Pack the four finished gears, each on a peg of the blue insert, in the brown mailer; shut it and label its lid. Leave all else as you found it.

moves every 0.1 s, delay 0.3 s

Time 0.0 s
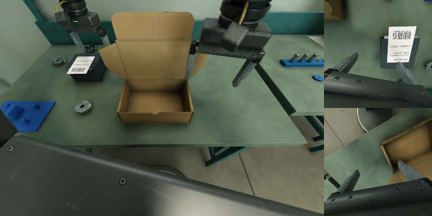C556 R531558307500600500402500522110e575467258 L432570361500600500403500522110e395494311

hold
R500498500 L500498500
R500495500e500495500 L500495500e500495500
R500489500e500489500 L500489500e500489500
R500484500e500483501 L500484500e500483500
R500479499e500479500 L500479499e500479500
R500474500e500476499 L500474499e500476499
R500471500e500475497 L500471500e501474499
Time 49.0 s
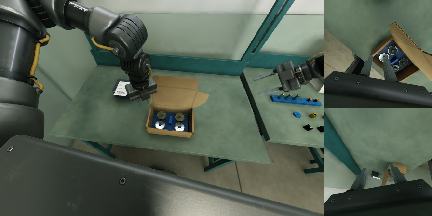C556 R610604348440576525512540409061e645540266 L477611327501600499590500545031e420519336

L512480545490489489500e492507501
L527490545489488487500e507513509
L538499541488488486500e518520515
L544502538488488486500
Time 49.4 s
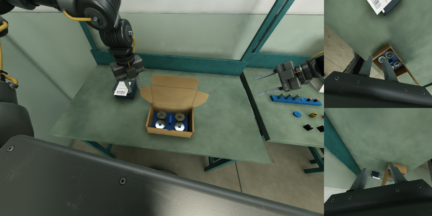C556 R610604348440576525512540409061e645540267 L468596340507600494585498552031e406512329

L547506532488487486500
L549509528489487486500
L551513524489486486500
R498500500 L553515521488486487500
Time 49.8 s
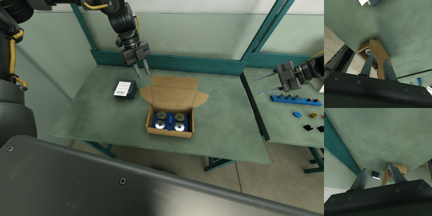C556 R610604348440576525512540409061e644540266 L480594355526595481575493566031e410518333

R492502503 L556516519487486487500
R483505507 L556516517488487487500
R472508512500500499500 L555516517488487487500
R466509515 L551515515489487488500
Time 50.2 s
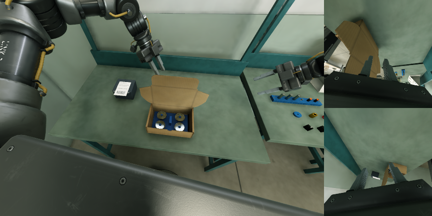C556 R610604348441576525512540409061e645540266 L499598366546584473561492579031e421530339

R466508514 L542513513491489490500
R474507511 L531510509493492493500
R485503505 L518505504496496496500
L508501501
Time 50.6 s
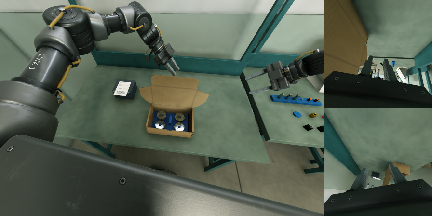C556 R599607353441577525513539409061e641542272 L521604373565569470544498590031e436547343

R499499499
hold
hold
hold
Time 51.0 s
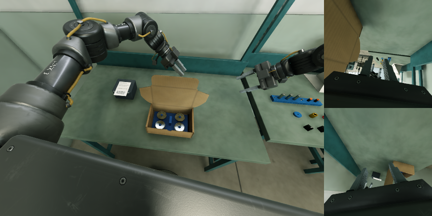C556 R594609355441577525513539409061e640543273 L527606375570565470539500592031e439550343

hold
hold
hold
R500496500e500495500 L500496499e499496501
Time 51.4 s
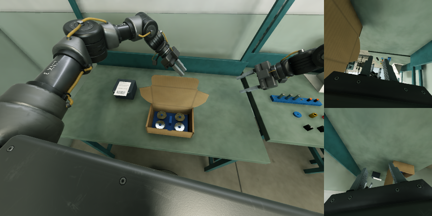C556 R594608355441577525513539409061e640543274 L528606375570565470539500592031e439550343

R500489500e500488500 L500490500e499490501
R500481500e500482500 L500481500e499482501
R500474499e500477501 L500474500e499477500
R500475499e500478501 L500475499e499478501
R500479500e500480501 L500479499e500481501
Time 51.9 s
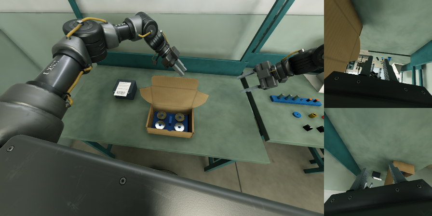C556 R594608355441577525512539409061e640543273 L528606375570565470539500592031e439550343

R499482500e500481501 L500481500e500482501
R500482501e500482501 L500482501e500482501
R500482500e501482501 L500483500e499482501
R500481499e501481501 L500481499e499481501
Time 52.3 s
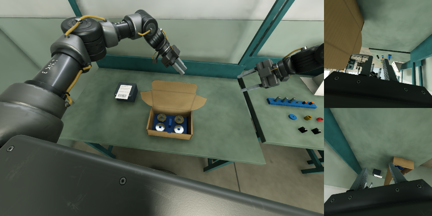C556 R594606355441577525513539409061e640542274 L528604375570565470539500592031e439549343

R500479500e500479500 L500479499e499479501
R500481500e500482500 L499481500e500482501
R500484500e500484501 L499484500e500484501
R500483500e500482501 L500483500e500483500
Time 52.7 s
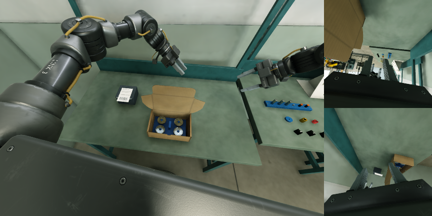C556 R594606355441577525513539409061e640541273 L528604375570565470539500592031e439548343

R500481500e500481500 L501481500e500481501
R500481500e500481501 L500482500e500482501
R499486499e501484501 L500486500e500484501
Re500489502 L500492500e500490501
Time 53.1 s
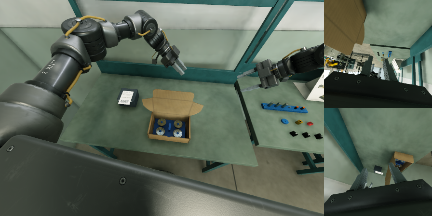C556 R594607355441577525513539409061e640542273 L528605375570565470539500592031e439549343

Le500496500
Re501500501 Le499501501
Re501500501 Le499501501
Re501499501 Le500500501
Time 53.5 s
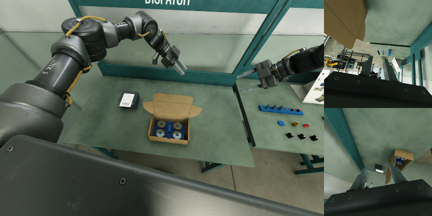C556 R594608355441577525513539409061e640542274 L528606375570565470539500592031e439549343

R500499499 L499500499
hold
hold
B497500506
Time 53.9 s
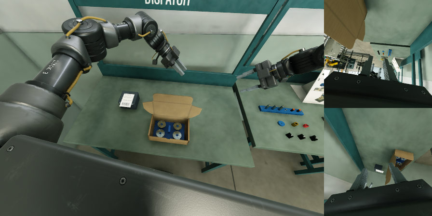C556 R594608355441577525513539409061e640542274 L528606375570565470539500592031e439550343

B489500519
B479499539
R496497498 L496497497 B471498557
L493496496500499499500 B466498568
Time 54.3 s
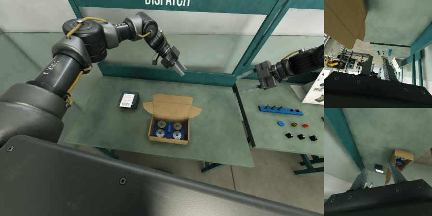C556 R594608355441577525512539409061e640543273 L528606375570565470539500592031e439550343

L493497498 B465498568
B468498562
B474498551
B484499532
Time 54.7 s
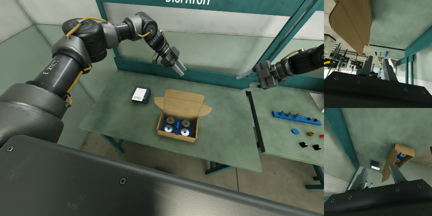C556 R593608355441577525513539409061e639543274 L527606375570565470539500592031e438550343

R505502501 L505502501
R504502501 L504502502
L503502502
hold
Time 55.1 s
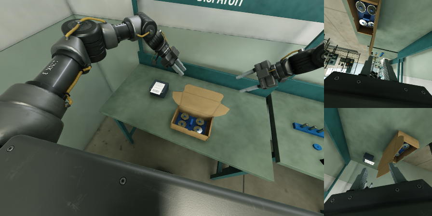C556 R594608356441577525513540409061e641543275 L527605375571564470539500592031e439550344

hold
hold
hold
hold
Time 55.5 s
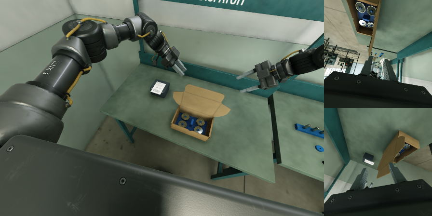C556 R594608355441577525512539409061e640543273 L528606375571564470539500592031e438550343

hold
R500510500
R499521499
R498535498
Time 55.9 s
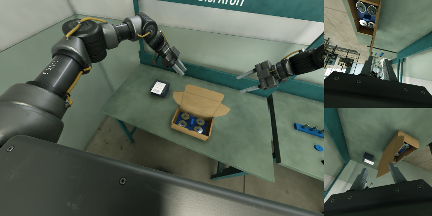C556 R594608355441577525513539409061e640543274 L528606375571564470539500592031e439550343

R498544499
R499552498
R499552498
R499543499
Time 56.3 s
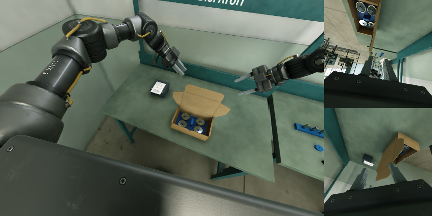C556 R594617355441577525513539409061e640549275 L528606375571564470539500592031e439550343

R498531499
R499516499
R499506499
R500500500
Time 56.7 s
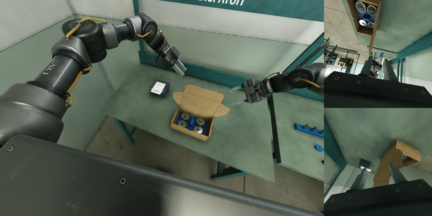C556 R593635354441577525513539409061e638559276 L528606375571564470539500592031e438550343

hold
hold
R500500498 L501506495
R499499497 L503513488
R499499496 L505522480
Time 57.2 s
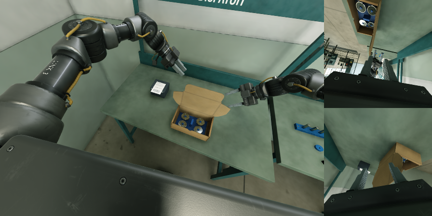C556 R593638354441577525512540409061e638560276 L528606375571564470539500592031e439550343

R498499497500500501500 L507527476
R498500497 L511531476
R498500497 L516529479
R499500496 L518523485500501500500
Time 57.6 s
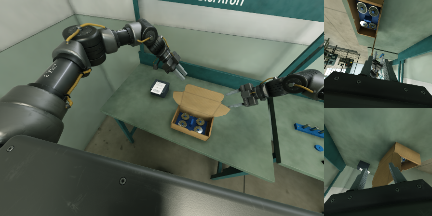C556 R593638353441577525512540409061e639560276 L529612370571564470539500592031e436554343

R499499496 L517517490500501500470
R499499496 L510509495502500499500
R498499496 L504504497505500498500
R496499492 L498501497511500495500
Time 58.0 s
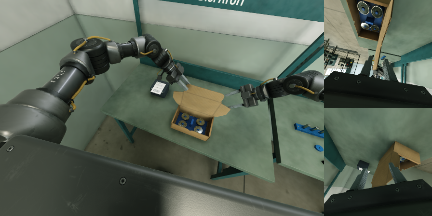C556 R592638352441576525512540409061e640560275 L535622363570564470539500592031e437562343

R493499489 L497501496518500492500
R493500487e506497492 L496502494527500488500
R491500488 L495503492535500484500
R490500489 L495505492542500481500e450532486
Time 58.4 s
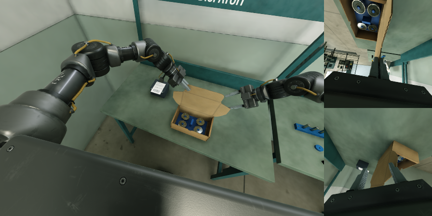C556 R591638350440576525512540409061e641560273 L537624361573564475539490591002e436565342

R488500489 L496507492546500478500e455542481
R485500491 L497509493547500477500
R484500493 L498510494547500478500
R484500494 L498511496547499479500
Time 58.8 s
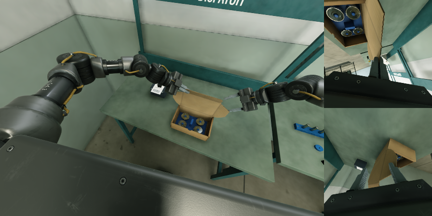C556 R588638345441576525512540409061e643560270 L535625358584553504533443575002e419573340

R484499495 L499512498547499479500
R484499496 L500512500546499479500e515554471
R484499497 L501511501542498481500e525546476
R485500498 L502509502534498485500
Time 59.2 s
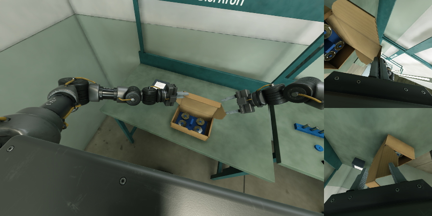C556 R582638342441577525512540409061e644560269 L534629356596513527508402518002e409599326

R486501500 L502506502524498490526
R488500502 L502501502504498498500
R491500502 L501496500485498507500
R494499502 L499491499466498515500
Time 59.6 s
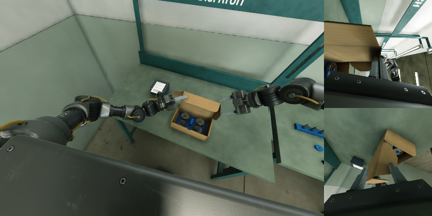C556 R578638341441577525512539409061e643561269 L534633356595482525488404475002e416611320

L496488499456499520500e471452525
L490484499453500521500e475441528
L483482500455500520500e480435528
L476479500462500517500
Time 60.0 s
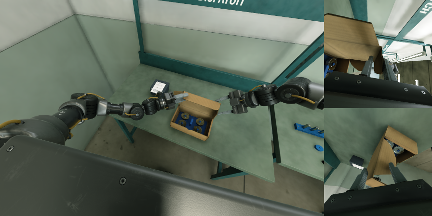C556 R575638342441576525512539409061e642561271 L534631356596498529499400498028e413608322

L472481502469500514500
L475494510471501513500
L480509518469501514500
L484520525466501515500
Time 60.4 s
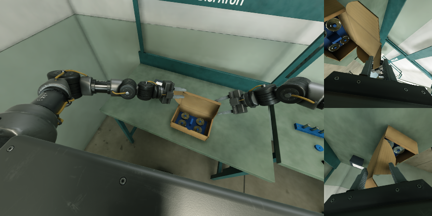C556 R574638342440576525512539409061e642561271 L527624355592535520521416551028e404586331

L484522528464500516500
L484522528464500516500
L484520525466500515500
L486516519472500512500
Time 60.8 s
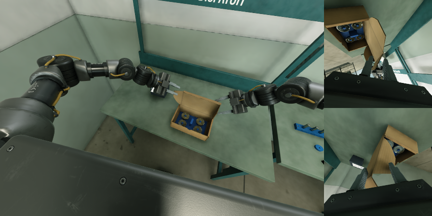C556 R575637342441576525512540409061e642561271 L520627362583555500534449579028e405573336

L489511514479500509500
L494505508489500506500
hold
hold
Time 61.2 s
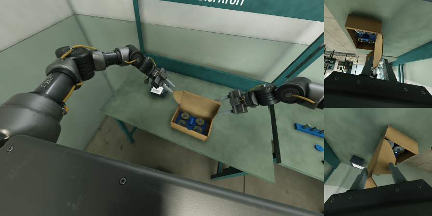C556 R575638342440576525512539409061e642561271 L514634371573564474539493592028e421568341

L499501500500500500500
hold
R499500500
hold
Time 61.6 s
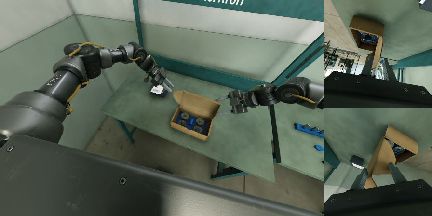C556 R575638342440576525512540409061e642561271 L513635372570565470539500592028e428567342

hold
L505504499501502499503
L510509499502503499500
L516514496502503499500
L518516495
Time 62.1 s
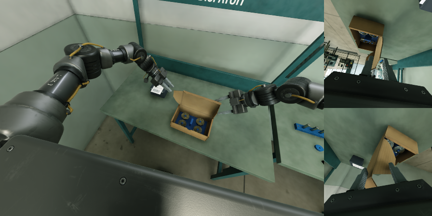C556 R575638342440576525512539409061e642561271 L513635372570564470539500592028e428567342

L517516493
L514513494500500500469
L508508496
L502503498500497500500
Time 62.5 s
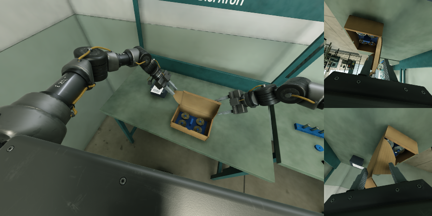C556 R574638342440576525512539409061e642561271 L519640371570564469542498591031e434570342

L499501497500489500500e471508496
L497500494500479499500
L497500490500466499500
R497500499501501499500 L497499487500456499500e439533479
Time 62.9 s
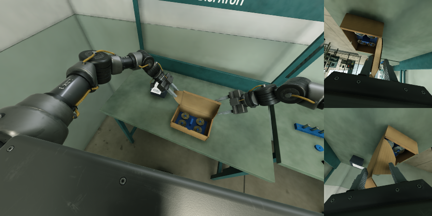C556 R574638342440576525512539409061e642561271 L522643369571564472538498593031e433573341

L500498485500450498500e455534478
R498500499501502500500 L503498485500448498500e478533481
L506498486499449498500e503534486
R499500500501501500500 L509498487499454498513e524530492
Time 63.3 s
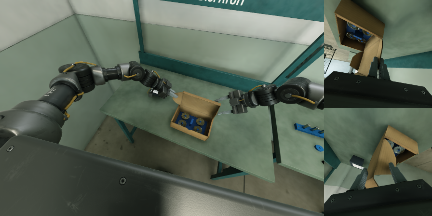C556 R574638341441577526512540409061e642561271 L522644365576564505495498600003e416582336

R499501499501501499500 L512498487499468498500
L514499486500484499524
R499500499501501500500 L513500485499504500500
L509501487499519501511
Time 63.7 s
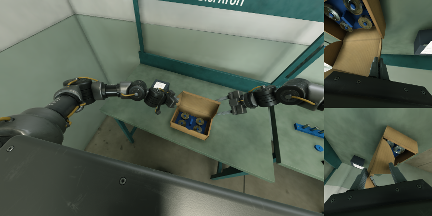C556 R574638341442577527511541409061e642562270 L523643360556563554432499573005e417596330

L504501490499533502500
L500501491499541503500e482473509
L496501494499546504500e488467512
L494500496499549505500e501465515
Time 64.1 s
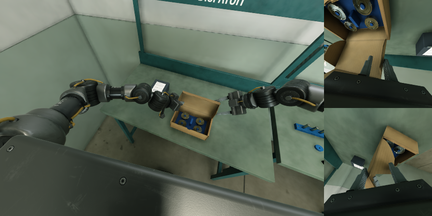C556 R574638341442576529510541410061e643562270 L526643356561564547440499580031e419597331

R500500500 L494500497500548505500e516467516
L495499498500546504500e530467517
L496499500500537503500e536472515
L497498501500527502500e533478511
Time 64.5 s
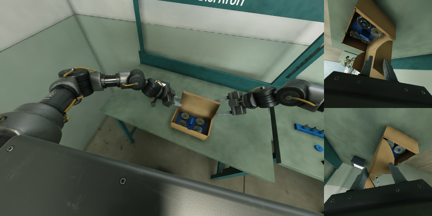C556 R574638341442577529510541410061e643562270 L525644354573568505496497600031e414586334

L498499500500515501500
hold
hold
hold
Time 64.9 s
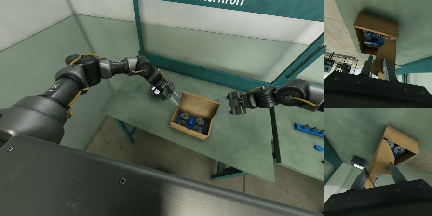C556 R573638341442576528510541410061e642562270 L523643354566570473540498592030e425575340

hold
R497501497505500498500 L498503497507504499500
R494502493510499495500 L495507493514509498500
R491504487516499493500 L492511489520514497500
